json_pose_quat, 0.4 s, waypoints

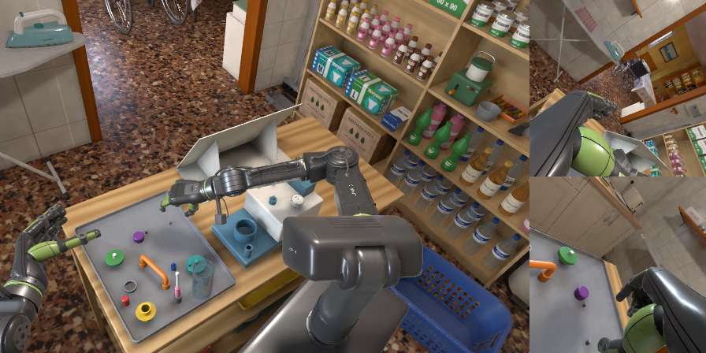R 563 -141 137, 32 5 -94, 68 69 27, 36, tips 15 12 124, 15 82 125, 6 43 74, -10 40 66, -21 39 59. L 483 162 432, 7 -100 0, -97 -7 25, 96, tips 15 12 123, 21 -106 124, 4 -106 125, -13 -107 122, -28 -104 102. Base. Camera -7 330 1060, 38 -60 -71, -75 -65 15
{"right": {"position": [0.563, -0.141, 0.137], "rotation": [0.141, 0.386, 0.907, 0.088], "gripper": 0.036, "thumb": [0.015, 0.012, 0.124], "index": [0.015, 0.082, 0.125], "middle": [0.006, 0.043, 0.074], "ring": [-0.010, 0.040, 0.066], "little": [-0.021, 0.039, 0.059]}, "left": {"position": [0.483, 0.162, 0.432], "rotation": [0.542, 0.575, -0.413, 0.453], "gripper": 0.096, "thumb": [0.015, 0.012, 0.123], "index": [0.021, -0.106, 0.124], "middle": [0.004, -0.106, 0.125], "ring": [-0.013, -0.107, 0.122], "little": [-0.028, -0.104, 0.102]}, "base": [0.000, 0.000, 0.000]}

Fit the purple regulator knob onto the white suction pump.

{"right": {"position": [0.628, -0.058, 0.069], "rotation": [0.000, 0.397, 0.918, -0.003]}, "left": {"position": [0.483, 0.163, 0.432]}}
